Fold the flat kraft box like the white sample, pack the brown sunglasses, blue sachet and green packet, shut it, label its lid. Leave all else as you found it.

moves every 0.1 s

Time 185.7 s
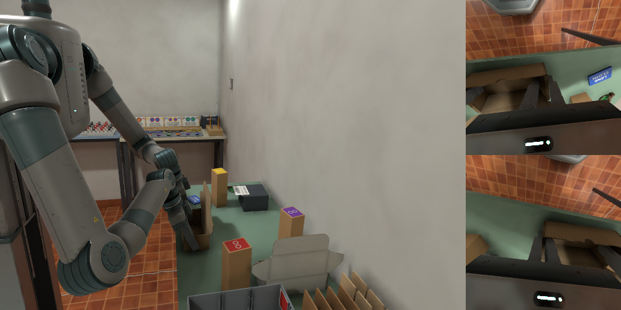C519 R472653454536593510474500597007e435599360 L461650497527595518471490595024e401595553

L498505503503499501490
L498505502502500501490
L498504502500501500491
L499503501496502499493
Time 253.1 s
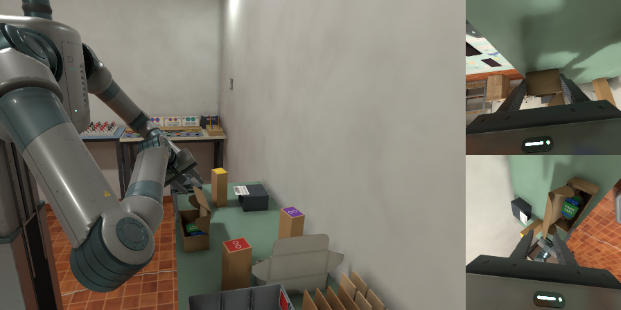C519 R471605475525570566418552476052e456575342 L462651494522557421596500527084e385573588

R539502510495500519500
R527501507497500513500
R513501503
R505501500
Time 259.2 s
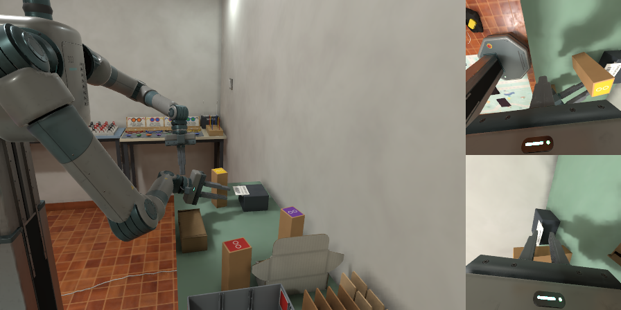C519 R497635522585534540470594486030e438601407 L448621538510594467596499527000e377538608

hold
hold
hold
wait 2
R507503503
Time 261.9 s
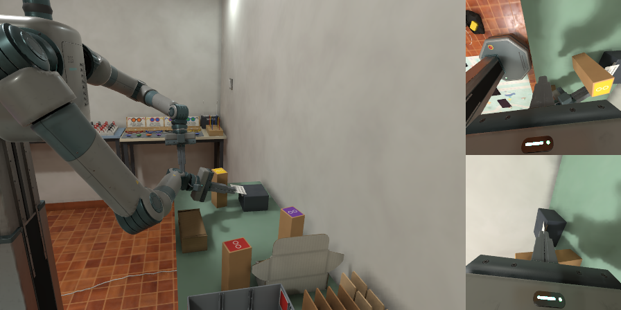C519 R504633526585534540469594486000e441598411 L448621538510594467596500527000e378538608

hold
hold
hold
R499500498
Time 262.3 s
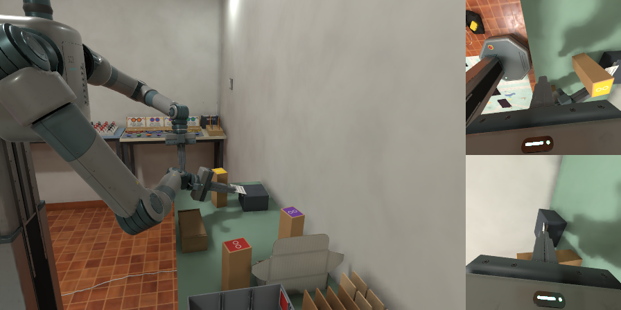C519 R504633526585534540469594485000e441598411 L448621538509594467596500527000e378538608

hold
hold
hold
R500499498
Re502494518
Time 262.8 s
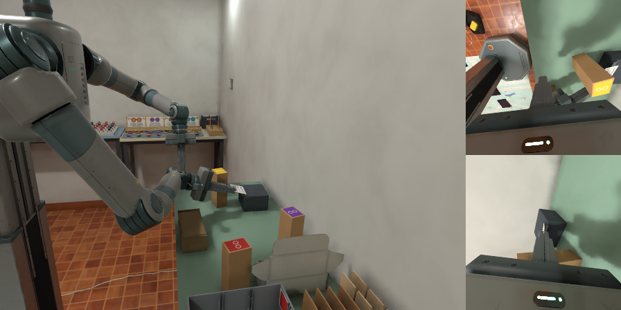C519 R504633526585534540469594485000e441598411 L448621538509594467596500527000e378538608

hold
R499500499
hold
R499500496
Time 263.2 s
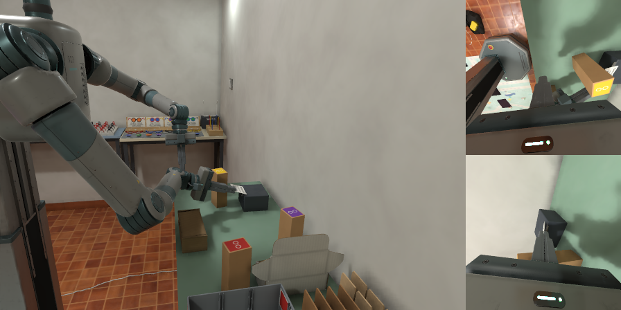C519 R504632526585534540469594486000e442598411 L448621538509594467596500527000e378538608

R503494484
R508489469
R510486458
R509488452
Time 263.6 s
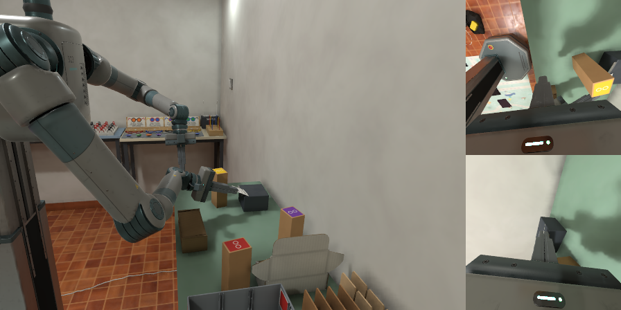C519 R506629516585534540469594485000e444598402 L448621538509594467596500527000e378538608

R503490450e509498468
R497493449500499500500
R482495451 L498501498
R467498453500498500500 L500501495501500500500
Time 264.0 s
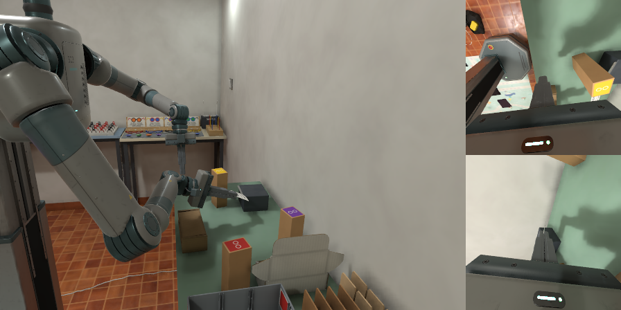C519 R504626499584535541469594485000e445598384 L448621538509594467596500527000e378538608

R455500456500498500500e482508471 L506504480504500501500
R450501458500497499500e480507472 L513508464507500502500
R449502459500497499500e479507474 L520511451509500503500
R449503459501497499500e477506474 L523512447510500504500
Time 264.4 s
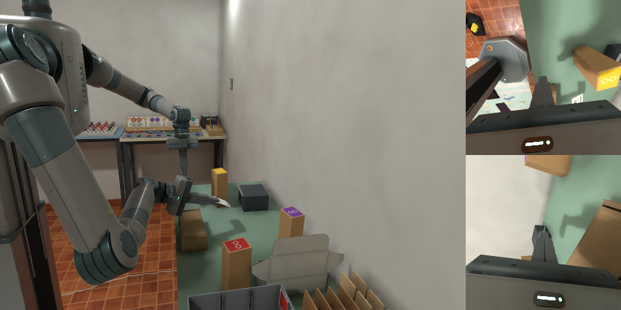C519 R486626485583535544470594483000e437600369 L452624527507596474596500527000e389545603

R449503459501497500500 L523512447511500504500
R449503459500497500500 L522511447511500503500
R450504460500497500500 L521511448511500503500e554521461
R454506463 L521510448510500503500
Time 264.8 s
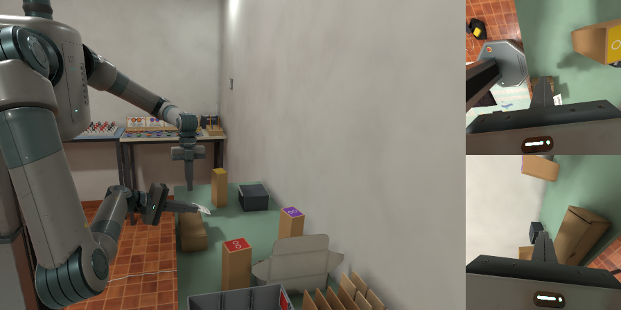C519 R469627472581535547470594483000e428600354 L460628509503599487596500527000e412557588

R469511474500498499500e485503491 L522511448510500503500
R485515486e494504504 L522511450510500502500
R497513496 L518510457509500502500
L514507467507500501500
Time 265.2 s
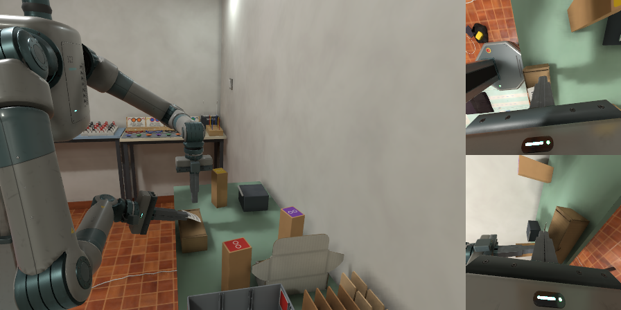C519 R463631467581534548471594482000e423599348 L467631492500600498596500527000e430563568

L508504480
hold
hold
L499500498500500500500
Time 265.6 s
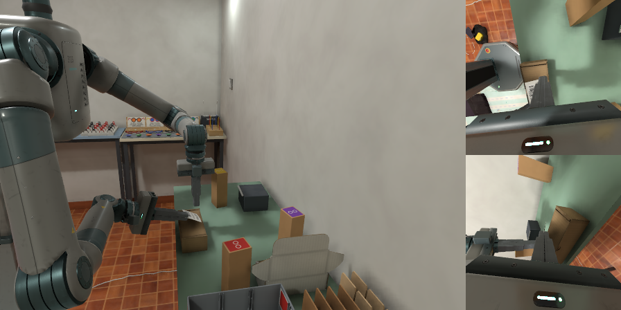C519 R463631467581534548471594482000e423599348 L468631489500600501596499527000e435564562

hold
hold
hold
L499501499
R500502498
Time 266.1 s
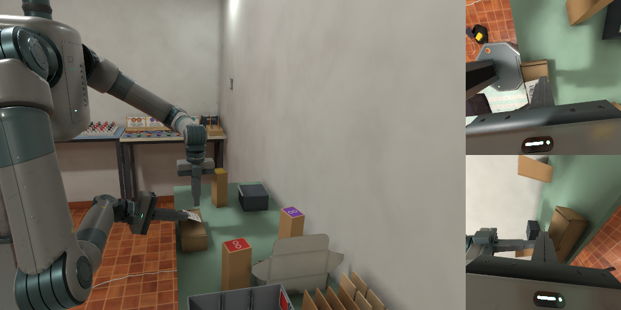C519 R463631467581534548471594482000e423599348 L469631489500600501596500527000e435564562

hold
hold
hold
R500506498 L501505486
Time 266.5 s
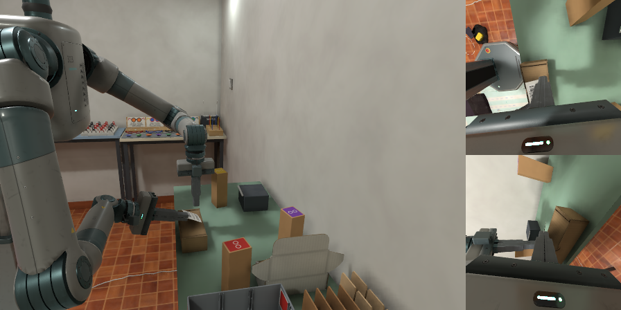C519 R463631467581534548471594482000e423599348 L468631489500600501596500527000e435564562

R500512498 L503510475
R500516498 L504517469
R499517498501501500500 L504520473
R499514499 L503522483
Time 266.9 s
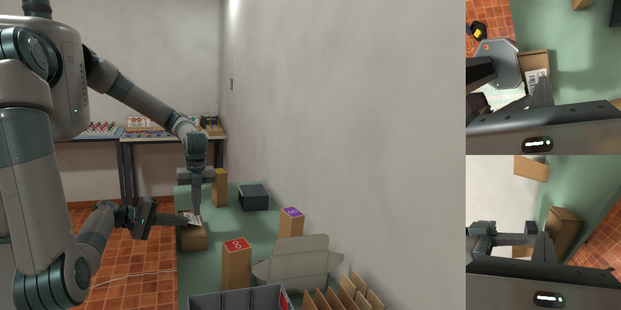C519 R463636467581534548471594483000e422600348 L470637480500600501596500527000e437567554

R499511499 L501521492
L499517497
R499504499 L499512499
L499507499
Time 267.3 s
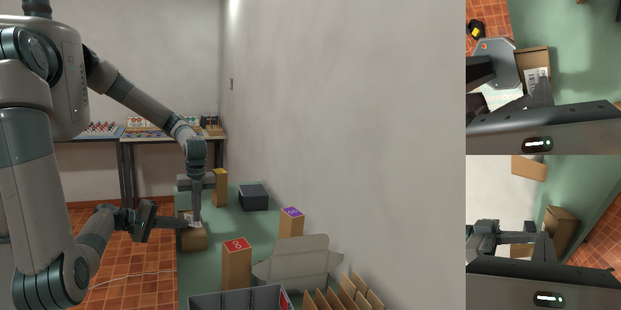C519 R463638467581534547471594483000e421600349 L470641479500600501596500527000e437570552

R500501499500500500513
R500497499
R499494498
R496495497
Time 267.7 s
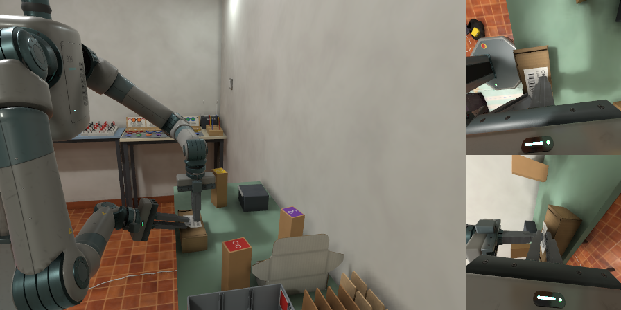C519 R463637467581534547471594483013e421600349 L470641479500600500596499527000e437570552

R491497495
R482497492e495506509
R472497489 L500505500
R465496488 L500500500
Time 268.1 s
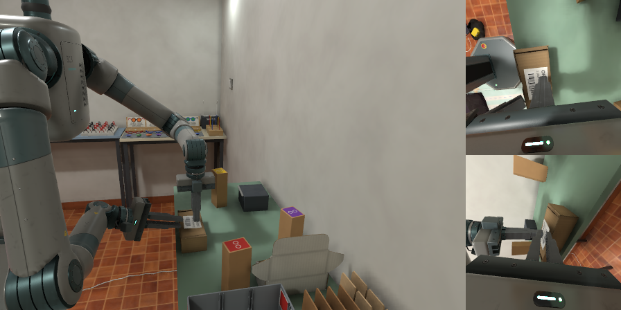C519 R457636465581534547471594483013e419600348 L470641479500600500596499526000e437570552

R465496489 L499495500500500500513
R474497491 L491493503
L483493506
L481500508
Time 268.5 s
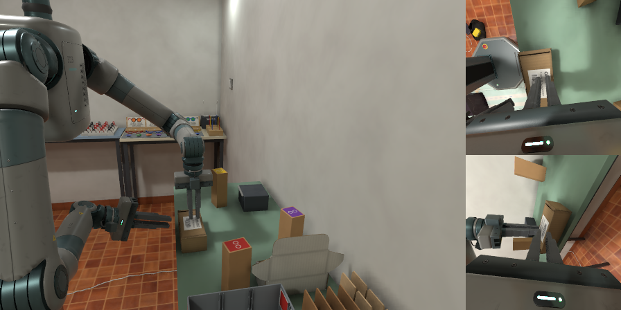C519 R449634463581534547471594483013e413601345 L467639480501600500596499526013e436570554

L485506508
L492510505
L497511501
hold
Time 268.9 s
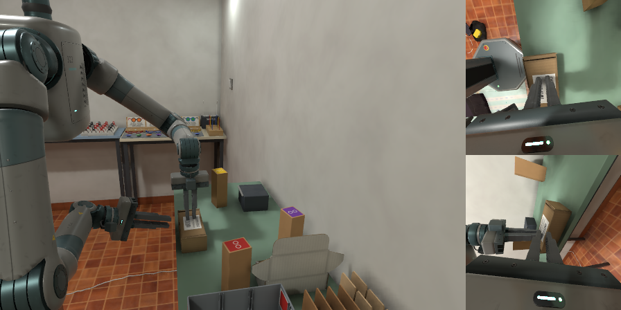C519 R449634463581534547471594483013e413601345 L464642483501600500596499526013e433571557

L499504499
L499500499
R500501499 L500496497
L503493490
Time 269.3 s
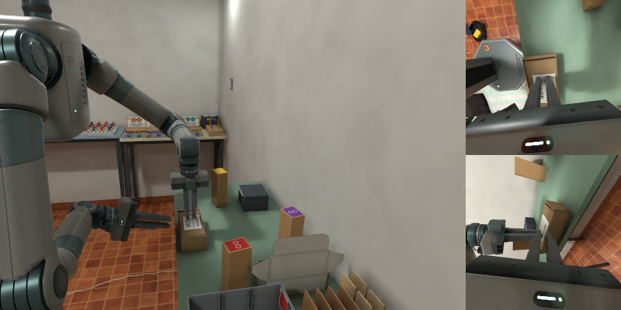C519 R449634463581534547471594483013e413601345 L464641482501600500596499526013e433571557

L507493481
L506499478
L503505480
L500510488
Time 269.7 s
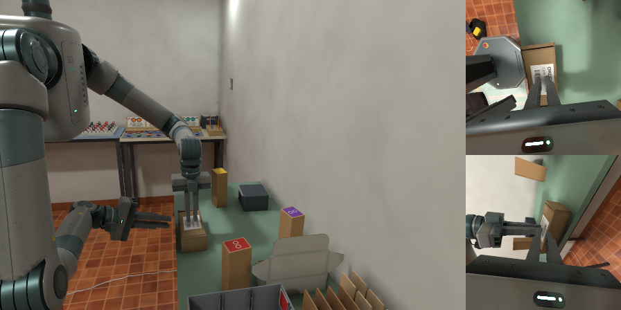C519 R449634463581534547471594483013e413601345 L466640476500600500596500526013e436571551

L499511494
hold
L499504499
L499500499
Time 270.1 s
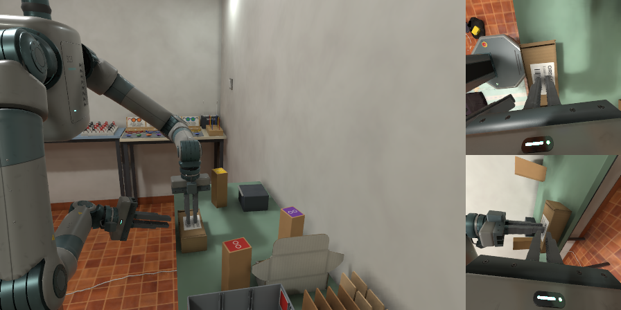C519 R449634463581534547471594483013e413601346 L466642475501600500596499526013e436572550

L500496497
L503493490
L507493481
L506499478
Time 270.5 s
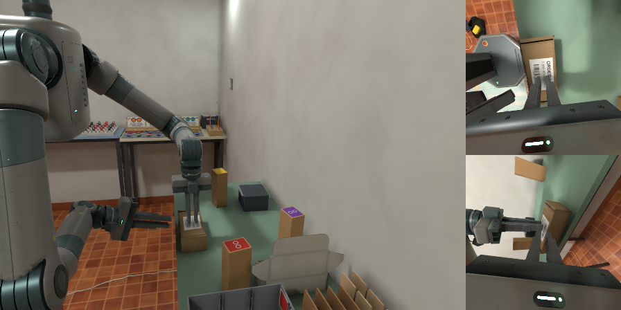C519 R449634463581534547471594483013e413601345 L468640472500600500596500526013e438572548

L503506481
L500510488
L500511494
hold
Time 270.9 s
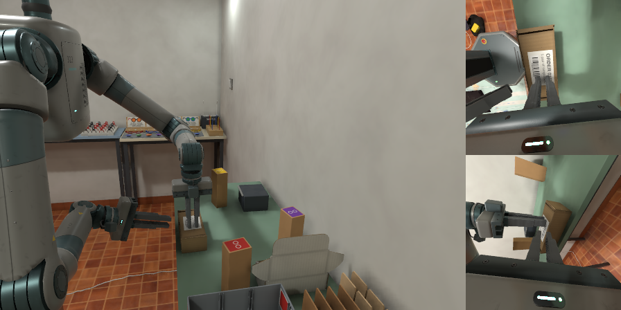C519 R449634463581534547471594483013e413601346 L468642468501600501596499527013e439573543

L499504498
L499500498
L499497498
L499496498
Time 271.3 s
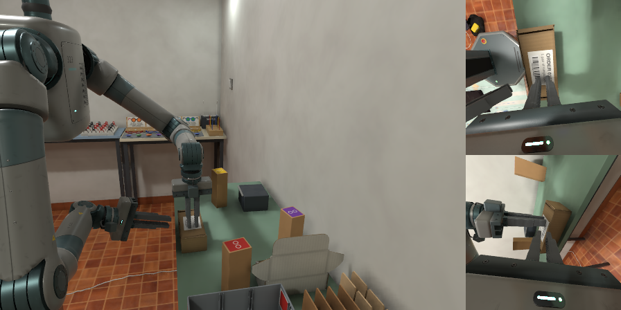C519 R449634463581534547471594483013e413601345 L468641468501600500596499527013e439573543

hold
hold
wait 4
R499502499
hold
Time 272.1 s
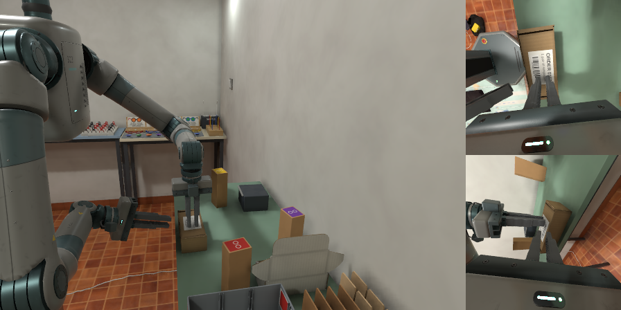C519 R449634463581534547471594483013e413601346 L468640468500600500596499526013e439572543

hold
hold
R504501487502497506515e515494495 L493492519e490489534
R508501476504493511530e526480476 L487483539500500500514
R512501467505490515500e534468462 L482475555498500500500
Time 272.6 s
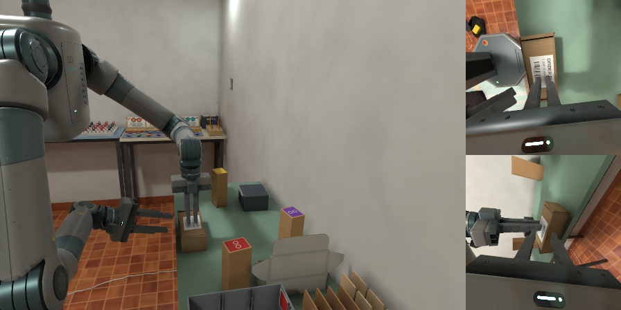C519 R450634460578538550466593483043e416598341 L466638474501600500596499526018e438570549

R512501466505490515515e533463460 L478474557496500500530
R512500466505490516500 L476473556494500499500
R512500466505490515515 L474473554493500498521
R512500465506490516500 L474473553492500498500
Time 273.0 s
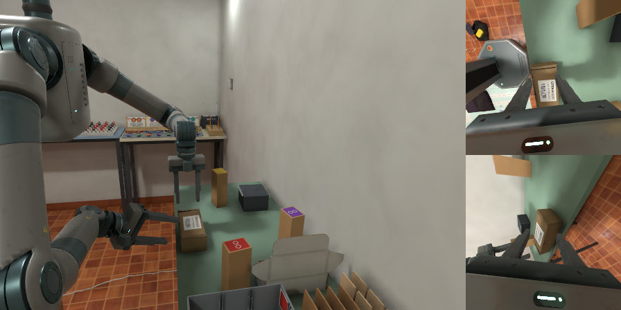C519 R454634449563547562451586484073e426582322 L459628494502600494596499527069e426563572

R511500466506490515507 L474474550492500498511
R510500470505492513500 L478478543493500498500
R508500477504493510500 L482483532495500499500
R504501486 L489491519
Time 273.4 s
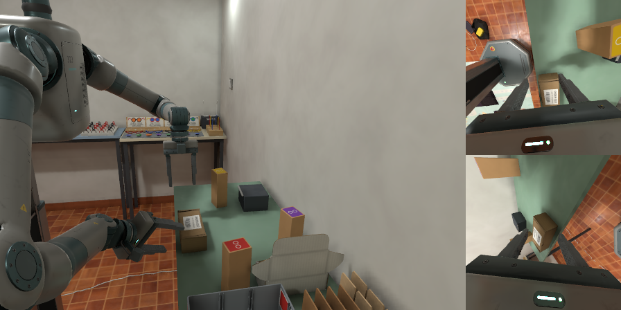C519 R457634439548552571440578483080e429565310 L452620510505599485596499527080e409554591

R502501492 L495496507
hold
hold
L499501498500500500500
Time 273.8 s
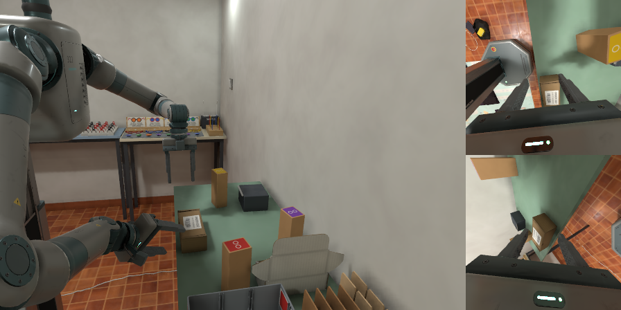C519 R458634437545553572438577483080e429563308 L451619513505599484596500527080e407552593

hold
hold
hold
hold
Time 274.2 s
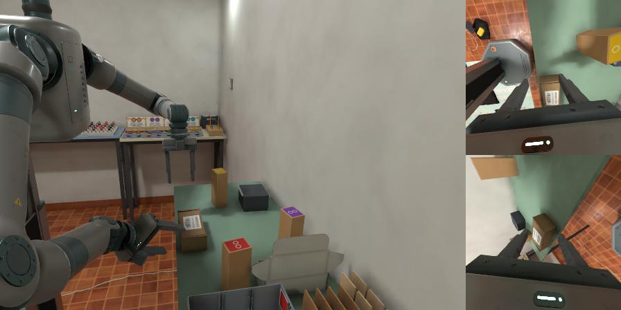C519 R458634437545553572438577483080e429563308 L451619513505599484596499527080e407552593

hold
hold
hold
hold
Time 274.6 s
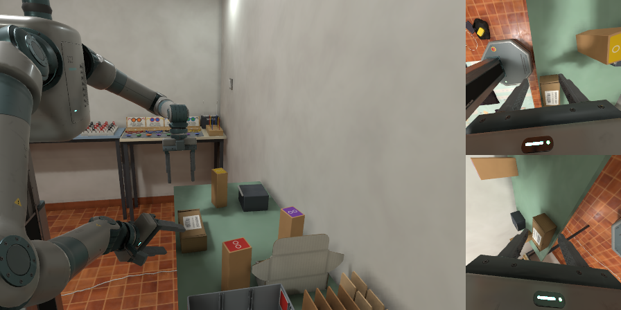C519 R458634437545553572438577483080e429563308 L451619513505599484596500527080e407552593

hold
hold
hold
hold
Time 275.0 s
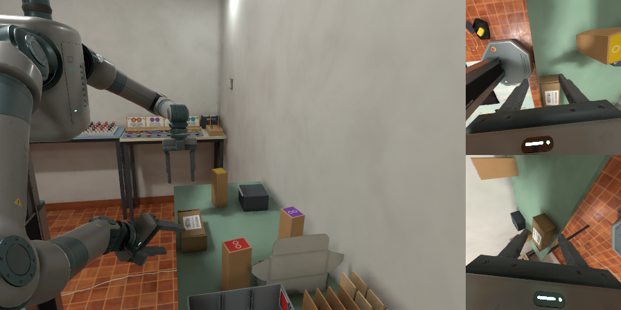C519 R458634437545553572438577483080e429563308 L451619513505599484596500527080e407552593

done
